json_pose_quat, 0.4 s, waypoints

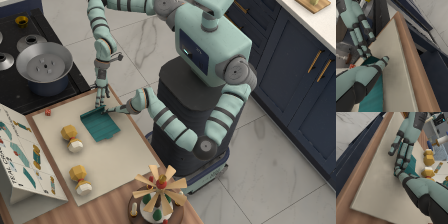R 475 -157 28, 16 -24 -96, 53 84 -12, 25, tips 47 87 63, 22 120 81, 3 129 85. L 476 27 6, 18 21 -96, -44 89 11, 26, tips 47 -87 62, 22 -122 81, 4 -130 84. Base. Camera 1045 838 1433, -43 -42 -80, -79 60 11
{"right": {"position": [0.475, -0.157, 0.028], "rotation": [0.109, 0.268, 0.953, -0.095], "gripper": 0.025, "thumb": [0.047, 0.087, 0.063], "index": [0.022, 0.120, 0.081], "middle": [0.003, 0.129, 0.085]}, "left": {"position": [0.476, 0.027, 0.006], "rotation": [0.113, -0.216, 0.966, 0.082], "gripper": 0.026, "thumb": [0.047, -0.087, 0.062], "index": [0.022, -0.122, 0.081], "middle": [0.004, -0.130, 0.084]}, "base": [0.000, 0.000, 0.000]}

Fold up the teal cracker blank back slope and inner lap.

{"right": {"position": [0.475, -0.181, 0.018], "gripper": 0.024, "index": [0.023, 0.120, 0.081], "middle": [0.003, 0.128, 0.085]}, "left": {"position": [0.478, 0.025, 0.009], "rotation": [0.112, -0.215, 0.966, 0.091], "gripper": 0.022, "thumb": [0.047, -0.088, 0.062], "index": [0.024, -0.118, 0.084], "middle": [0.003, -0.128, 0.087]}}
